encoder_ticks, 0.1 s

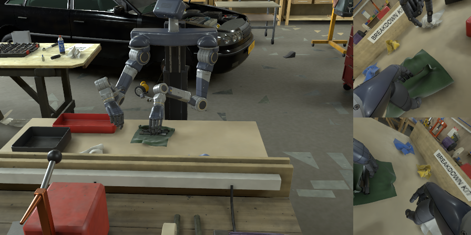R joints 45 42 -35 89 51 -93 -34, 529 -269 917, 0 0 -100, 77 64 0, 10, tips 15 29 124, 16 65 125, 6 43 74, -10 40 66, -21 39 60. L joints -39 21 -16 95 -22 -88 43, 415 -96 839, 3 0 -100, -99 14 -3, 64, tips 16 -14 125, 21 -94 126, 4 -92 125, -12 -90 122, -28 -91 108. Torso joints 563. Base. Camera 2168 138 1744, -90 -5 -43, -5 100 -1
2561,2529,1649,3060,2631,989,1656,10,15,29,124,16,65,125,6,43,74,-10,40,66,-21,39,60,1609,2288,1862,3133,1802,1052,2533,64,16,-14,125,21,-94,126,4,-92,125,-12,-90,122,-28,-91,108,563,0,0,2048

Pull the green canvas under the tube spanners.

2561,2529,1649,3060,2631,989,1656,10,15,29,124,15,65,125,6,43,74,-10,40,66,-22,39,60,1607,2287,1861,3136,1801,1047,2535,58,16,-18,124,21,-91,126,4,-88,125,-12,-90,121,-28,-89,109,563,0,0,2048
